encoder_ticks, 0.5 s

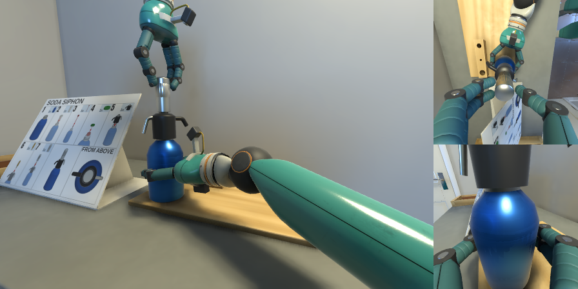R joints 67 0 -42 72 64 -27 57, 512 312 78, 26 95 -17, 96 -27 1, 69, tips 0 -44 145, 12 42 146, -12 43 146. L joints 119 79 -72 89 -72 107 -143, 508 305 277, -1 0 -100, -100 4 1, 33, tips 0 24 145, 12 -25 147, -12 -26 146. Torso joints 424. Base. Head 23 8. Camera 187 36 197, 91 39 -15, 39 -92 0
2812,2048,1575,2867,2778,1743,2694,69,0,-44,145,12,42,146,-12,43,146,3406,2943,1226,3056,1229,3262,424,33,0,24,145,12,-25,147,-12,-26,146,424,0,0,2048,2311,2143

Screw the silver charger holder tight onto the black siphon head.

2813,2049,1575,2868,2776,1741,2697,55,0,-13,139,12,17,142,-12,17,141,3449,2942,1163,3053,1247,3238,1152,37,0,28,145,12,-26,147,-12,-26,146,424,0,0,2048,2309,2143
